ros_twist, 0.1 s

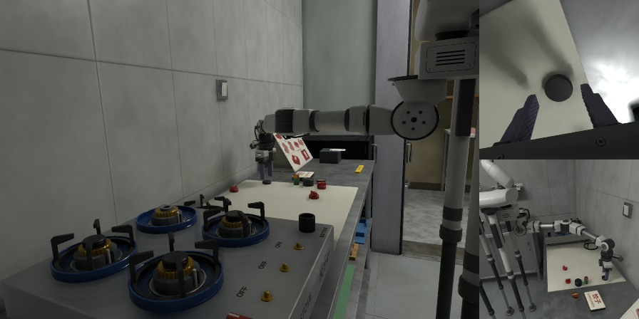R 801 -355 47, 0 0 -100, -17 -99 0, 58. Base. Camera 293 923 372, 44 -88 -18, -90 -44 -5

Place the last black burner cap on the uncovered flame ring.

twist: {linear: {x: -0.001, y: -0.005, z: -0.073}, angular: {x: 0.00, y: 0.00, z: 0.00}}
gripper: {position: 0.018}
cmd_vel: {linear: {x: 0.000, y: 0.000}, angular: {z: 0.00}}
